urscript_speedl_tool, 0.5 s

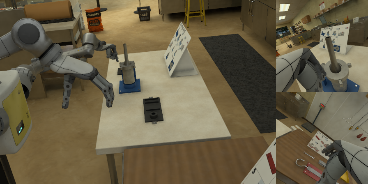R -180 404 773, 0 100 0, 100 0 1, 104, tips 9 -10 133, 25 112 135, 7 113 135, -11 113 131. L -204 711 1879, 36 93 -2, -45 15 -88, 0, tips 22 -47 87, 19 -50 134, 6 -47 80, -11 -43 72. Base. Camera 1794, -4 45 89, 100 10 0

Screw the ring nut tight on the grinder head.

speedl(in_tool([0.000, 0.000, 0.000, 0.00, 0.00, 0.00]), a=5) # right
rq_move(0) # right
set_thumb([0.000, 0.000, 0.000]) # right
set_index([0.000, 0.000, 0.000]) # right
set_middle([0.000, 0.000, 0.000]) # right
set_ring([0.000, 0.000, 0.000]) # right
speedl(in_tool([0.006, 0.003, -0.001, 0.09, 0.09, -0.71]), a=5) # left
rq_move(255) # left
set_thumb([0.000, 0.000, 0.000]) # left
set_index([0.000, 0.000, 0.000]) # left
set_middle([0.000, 0.000, 0.000]) # left
set_ring([0.000, 0.000, 0.000]) # left
set_base([0.000, 0.000, 0.000])
